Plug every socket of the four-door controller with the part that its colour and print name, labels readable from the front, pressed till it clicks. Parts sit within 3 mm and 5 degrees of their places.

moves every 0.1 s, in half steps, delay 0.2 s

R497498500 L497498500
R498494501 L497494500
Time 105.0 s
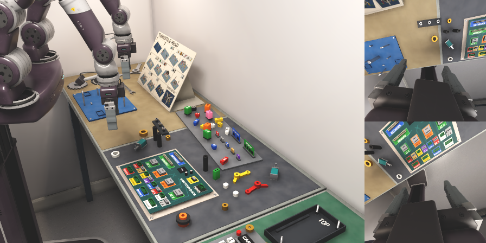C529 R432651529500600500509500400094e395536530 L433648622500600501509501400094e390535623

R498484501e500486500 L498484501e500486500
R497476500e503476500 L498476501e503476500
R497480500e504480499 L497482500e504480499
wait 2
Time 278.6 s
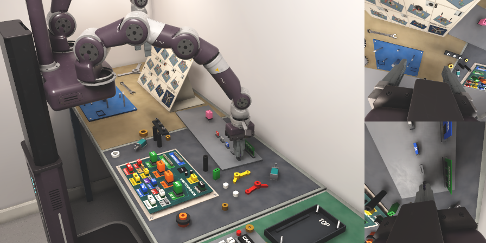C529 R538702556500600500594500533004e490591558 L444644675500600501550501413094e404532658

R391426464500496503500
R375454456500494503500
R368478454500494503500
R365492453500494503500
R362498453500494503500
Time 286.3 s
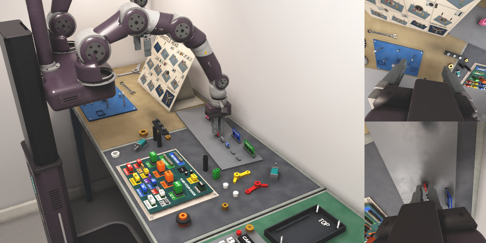C529 R523706599500600500594500534018e485593586 L444644675500600501550501413094e404532658

R497498500502498499482
hold
R499498498500500500500
hold
hold
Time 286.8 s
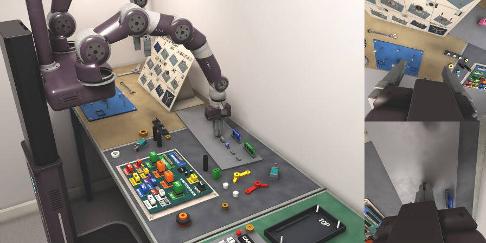C529 R523707599500600500594500535004e485594586 L444644675500600500550501413094e404532658

hold
R498482501
R496464498
R489442486
R476428465
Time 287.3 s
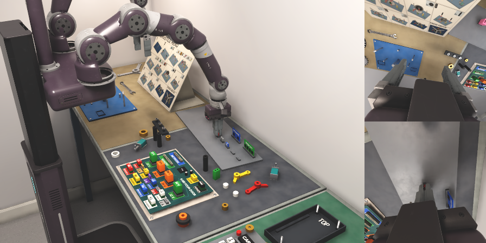C529 R523706599500600500594500535004e485593586 L444644675500600500550501413094e404532658

R458436437500498500500
R440456413498496501500
R428476394498496501500
R423492388498496501500
R421498384498496501500
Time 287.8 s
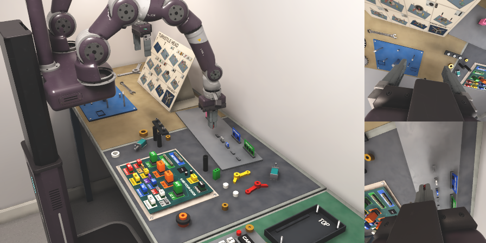C529 R515692587501600501593499536004e481575578 L444644675500600500550501413094e404532658

R421498384
R420498383498496501500
R420500383
R419500386497496502500
R418500384e463494408
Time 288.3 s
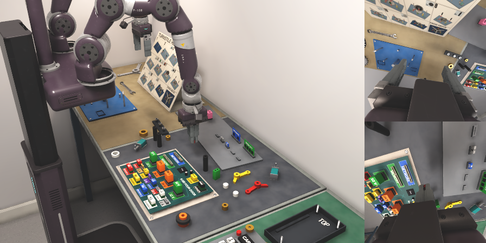C529 R493691553501600501592499540004e474567552 L444644675500600500550501413094e404532658

R418498384498496501500e446498405 Le500500500
R422500386500496500500e428504414 Le500498500
R431506402500496500500e432510429 Le500498500
R442516419e450520437 Le500498500
R460536447498498501500e482536449 Le500498500
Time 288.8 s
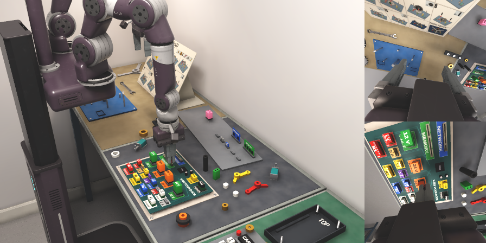C529 R474691526500600500591500542004e463566532 L444644675500600500550501413094e404532658

R478554471e508548454
R490550490e518546467
R498536497e508534487 Le501498502
R498518501
hold
